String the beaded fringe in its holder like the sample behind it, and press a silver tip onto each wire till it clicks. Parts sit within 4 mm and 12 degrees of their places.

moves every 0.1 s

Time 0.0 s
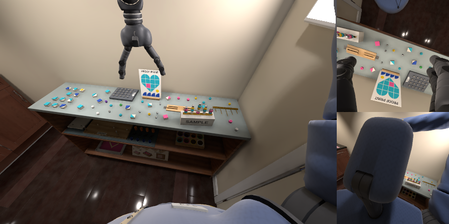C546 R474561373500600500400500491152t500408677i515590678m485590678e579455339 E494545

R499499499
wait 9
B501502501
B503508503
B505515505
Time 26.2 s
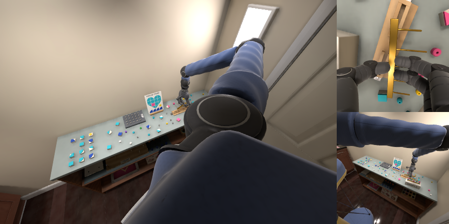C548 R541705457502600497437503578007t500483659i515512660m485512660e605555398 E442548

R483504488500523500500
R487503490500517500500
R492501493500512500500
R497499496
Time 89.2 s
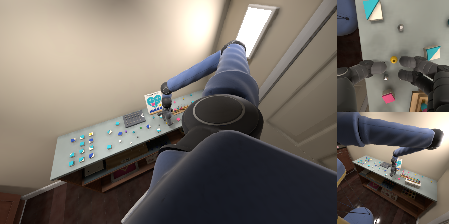C548 R502711407500600500461500592023t500476658i515522660m485522660e590560406 E442548

hold
hold
R501507498
R500516498
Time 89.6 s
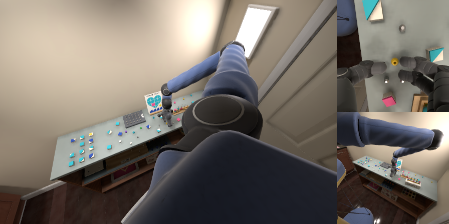C548 R501713407500600500461500592023t500476658i515522660m485522660e589561407 E442548

R500517499
R500512499
R500506498
hold
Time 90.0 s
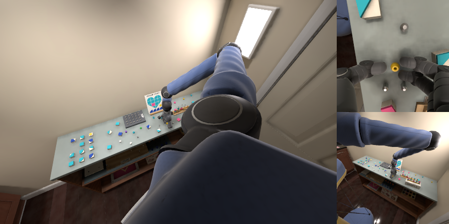C548 R502718407500600500461500592023t500477658i515522659m485522660e586563407 E442548

Ri500501501
hold
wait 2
Rt500505500i500496500m500495500
hold
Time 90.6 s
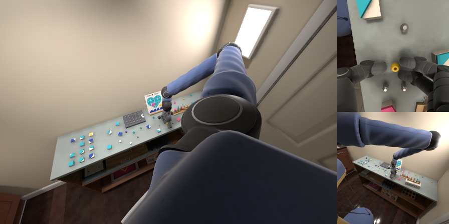C548 R501718407500600500461500592019t500479658i515520660m485520660e586563408 E442548

Ri500495500
R501499499t500503500i500496500m500495500
Rt500503500i500496500
Ri500496500m500495500
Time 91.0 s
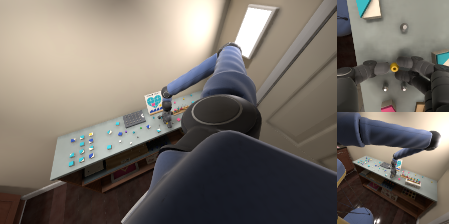C548 R502718407500600500461500592009t500483658i515515660m485514660e586563408 E442548

Rt500503500i500496500m500495500
Rt500499500i500496500m500495500
Rt500499500i500501500m500500501
Rt500501499i500500499m500500499
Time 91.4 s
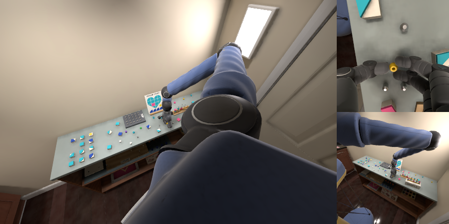C548 R502718407500600500461500592008t500482658i515513660m485511660e586563408 E442548

Rt500503499m500500499
Ri500498500m500499499
hold
hold
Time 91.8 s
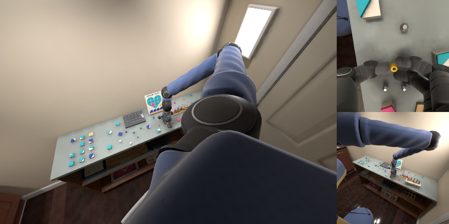C548 R502718407500600500461500592006t500484658i515513660m485512660e586563408 E442548

R501488501
R504477505500499500500
R513471516
R523470528
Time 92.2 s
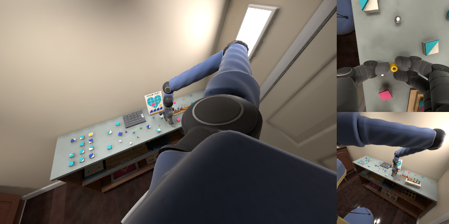C548 R506709413500600500461500592006t500484658i515513660m485512660e592559405 E442548

R530472538499499500500
R533476544
R533478545500499500500
R531479543
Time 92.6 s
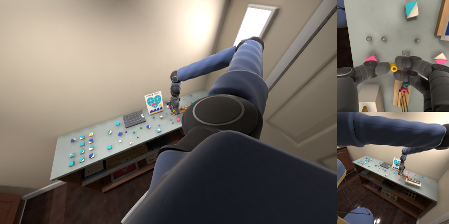C548 R520699432499600499459500591006t500484658i515513660m485512660e604553398 E442548

R528483537501499499500
R523488530
R516495521
R510499514500499500500
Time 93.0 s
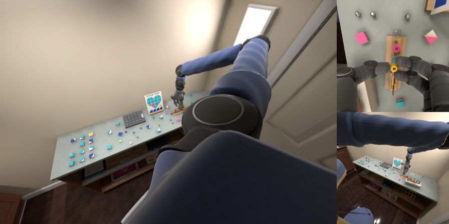C548 R529695444500600500458500591006t500484658i515513660m485512660e608551396 E442548

R505500506
R502499500501500500500i500498499e499504501
Re499504500
hold
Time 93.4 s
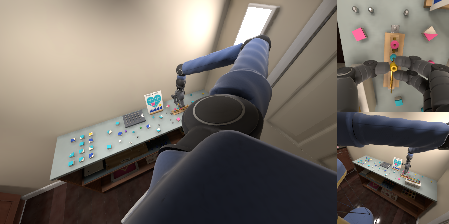C548 R530695445500600500458500591006t500484658i515513660m485512660e608551395 E442548

hold
hold
hold
R500503499
R501508500
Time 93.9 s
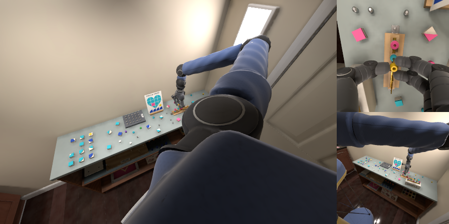C548 R530696446500600500458500591006t500484658i515513660m485512660e608551396 E442548

R501513499
R500515499
R500513499
R500508499
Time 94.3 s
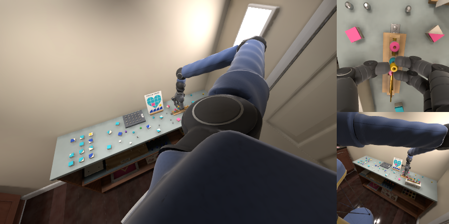C548 R530703446500600500458500591006t500484658i515513660m485512660e605553397 E442548

R501503498
hold
hold
hold
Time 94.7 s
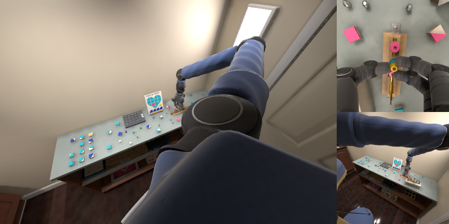C548 R530704446500600500458500591006t500484658i515513660m485512660e605553398 E442548

Rt500501500i500499499m500499500
R499498499t500501500i500499500m500499500
R500497499t500498500i500502500m500502500
R500495498t500497500i500503500m500503500
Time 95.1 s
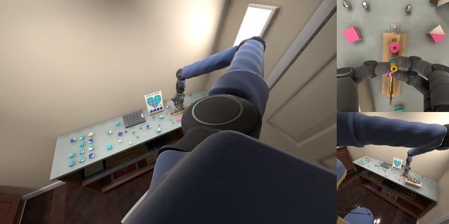C548 R530704446500600500458500591007t500483659i515513660m485512660e605553398 E442548

R498489496t500496500i500505500m500505500
R493483492500499500500t500495500i500507500m500507500
R482482483500498500500t500497500
R471485473500497499500m500504500
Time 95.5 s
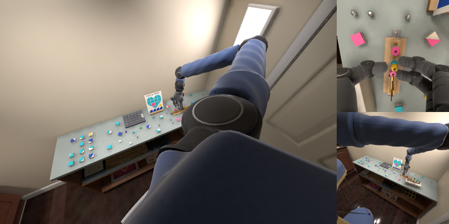C548 R525698442499600500456500590019t500478659i515520660m485519660e606552397 E442548

R462493466500496499500
R457500463500496500500
R456503461499496500500
R458503462499496500500
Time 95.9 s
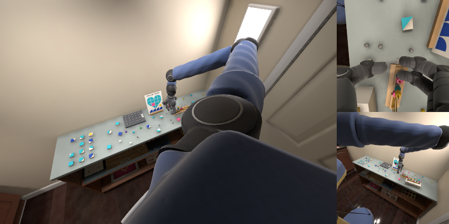C548 R508697428500600500451500587021t500478659i515521660m485521660e598556402 E442548

R457503461500496500500e468510517
R458503461500496500500e465508516
R454503459500495501500e461510516
R456504459500495500500e460513515
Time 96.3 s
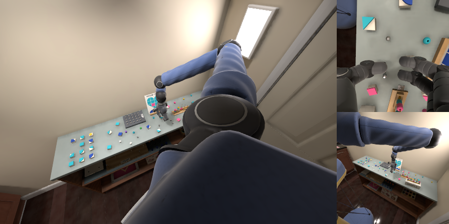C548 R488700411500600500445500584021t500478659i515521660m485521660e582561409 E442548

R458503462500496500500e460514513
R457503462499496500500e457512513
R457503461499496500500
R457503461500496500500
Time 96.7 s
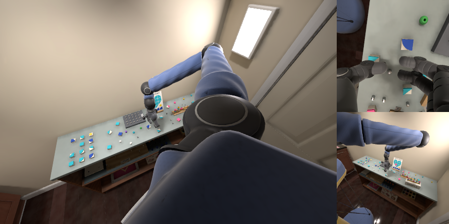C548 R469702395500600500440500580021t500478659i515521660m485521660e563566415 E442548

R458503461500495500500
R458503461500495501500e449513505
R457503461500496501500
R457502462500496500500
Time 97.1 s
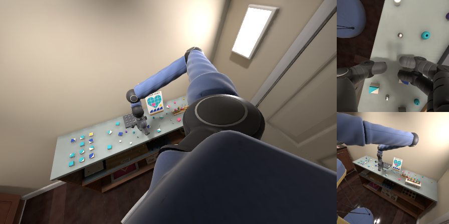C548 R450704378500600500435500576021t500478659i515521660m485521660e540573418 E442548

R459503462500496500500
R461504464500496500500e450511497
R467505470500496500500
R474507477
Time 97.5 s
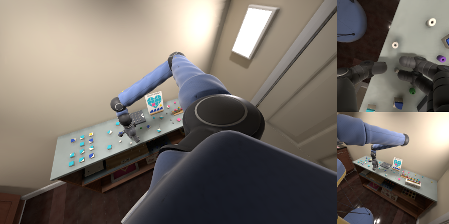C548 R434706364501600500430500572021t500478659i515521660m485521660e517578417 E442548

R484509483500498501500
R491508490
R496504495
hold
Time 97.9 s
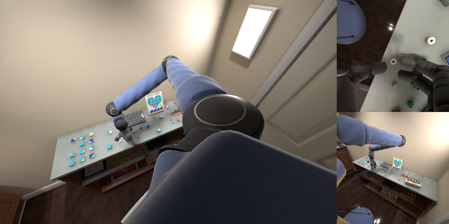C548 R428710359500600500429500571021t500478659i515521660m485521660e510582416 E442548

R500498499
hold
R500500499
R502508498500496500500
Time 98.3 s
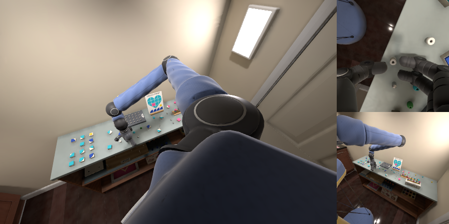C548 R428711360500600500429500570021t500478659i515521660m485521660e510582416 E442548

R503515497500493500500
R502515497500495500500
R501512498
R501507499
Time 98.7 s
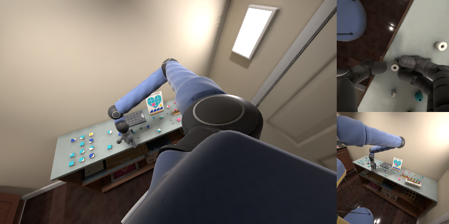C548 R429718359500600500425500566021t500478659i515521660m485521660e509586415 E442548

Re500499500
R500498498
hold
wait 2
Rt500506500i500495500m500495500
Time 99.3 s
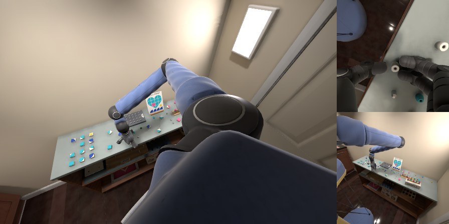C548 R429718359500600500425500566021t500478659i515521660m485521660e509585415 E442548

hold
Rt500506500i500495500m500495500
Rt500504500i500495500m500495500
Ri500495500m500495500
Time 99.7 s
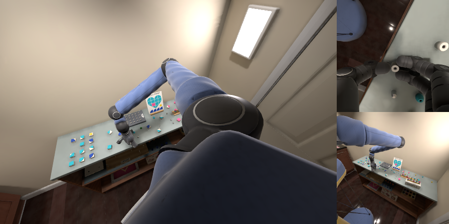C548 R429718359500600500425500566008t500484659i515515660m485515660e509585415 E442548

Rt500503500i500495500m500495500
Rt500499500i500500499m500495500
Rt500499500i500499500m500499500
Rt500501498i500498499m500500499
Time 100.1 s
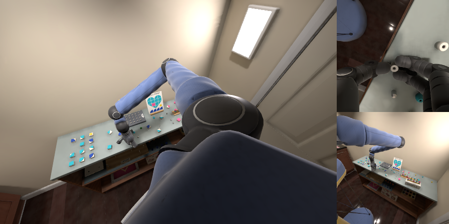C548 R429718359500600500425500566005t500485659i515513660m485511660e509585415 E442548

hold
Rt500503499
Rt500502500m500499500
hold
